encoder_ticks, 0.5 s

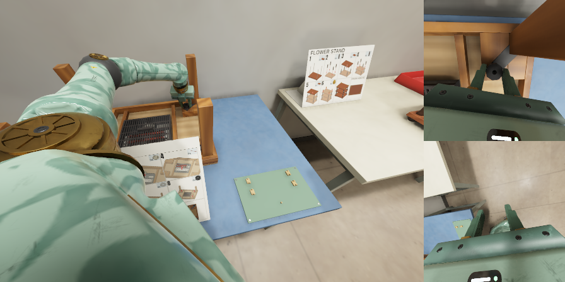R joints 122 62 -84 92 138 -129 106, 551 -392 357, 20 -4 -98, -49 -87 -6, 45. L joints 95 76 -102 68 104 -68 62, 509 645 72, 18 19 -97, 73 -68 1, 35. Torso joints 217. Base. Head 48 50. Camera 172 57 545, 43 48 -77, 74 -67 0
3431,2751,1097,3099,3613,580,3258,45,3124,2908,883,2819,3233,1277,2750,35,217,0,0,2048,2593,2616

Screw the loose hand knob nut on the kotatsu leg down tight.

3430,2751,1097,3099,3612,581,3258,45,3054,2885,957,2637,3548,1233,1691,25,217,0,0,2048,2593,2616
